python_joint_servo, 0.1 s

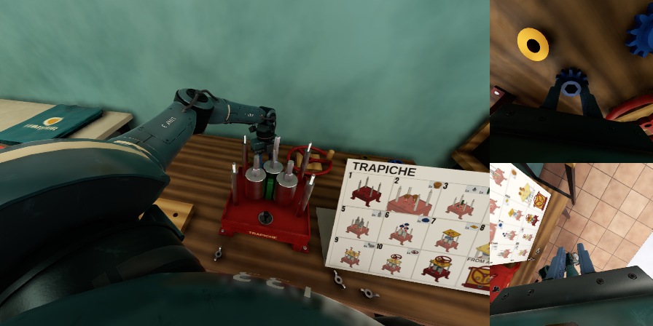R joints 149 80 -116 128 -76 104 -113, 335 -342 345, 23 -8 -97, -34 -94 0, 24. L joints 84 38 -114 48 -65 70 -114, 565 359 29, -7 -15 -99, 88 -47 1, 35. Torso joints 328. Base. Head 42 42. Camera 92 55 542, 55 49 -67, 66 -75 0
right.servo_j([2.598, 1.395, -2.024, 2.234, -1.319, 1.810, -1.977])
right.gripper.move(0.024)
left.servo_j([1.464, 0.671, -1.981, 0.840, -1.131, 1.218, -1.993])
left.gripper.move(0.035)
torso.move(0.328)
base.move(0.000, 0.000, 0.000)
head.move(0.726, 0.739)

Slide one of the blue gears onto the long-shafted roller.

right.servo_j([2.599, 1.397, -2.023, 2.235, -1.319, 1.811, -1.977])
left.servo_j([1.485, 0.684, -1.982, 0.864, -1.136, 1.229, -1.980])
left.gripper.move(0.022)
